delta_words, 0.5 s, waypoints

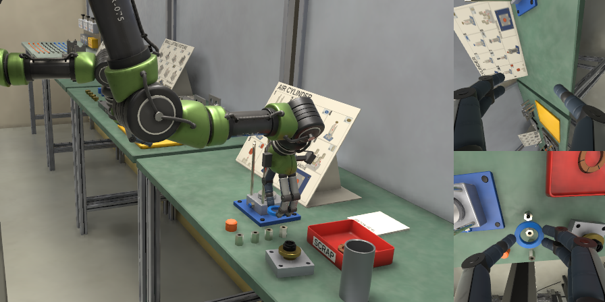R 137 487 1143, 0 100 0, 43 0 -90, 41, tips 0 -30 145, 12 29 146, -12 27 146. L -167 381 1392, 67 56 48, -64 77 1, 80, tips 0 49 145, 12 -47 147, -12 -48 147. Base. Camera 569, 1 30 95, 100 -4 0

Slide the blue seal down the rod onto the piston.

R down 40 tipaway 0 close 15t500504499i500497499m500497499 L right 0 tipaway 0 open 1t500500500i500500500m500500500 B500500500
